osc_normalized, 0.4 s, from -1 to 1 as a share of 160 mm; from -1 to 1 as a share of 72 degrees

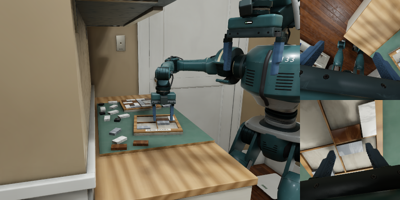R 353 -351 54, 1 1 -100, -80 60 0, 68. L 480 96 335, 0 0 -100, 0 -100 0, 110. Base. Camera 1024 361 398, -62 -74 -25, -77 64 -1

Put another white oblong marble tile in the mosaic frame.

[0.095, -0.334, 0.109, 0.000, 0.000, -0.191, -0.23, 0.000, 0.000, 0.000, 0.000, 0.000, 0.000, -1.00, 0.000, 0.000, 0.000]
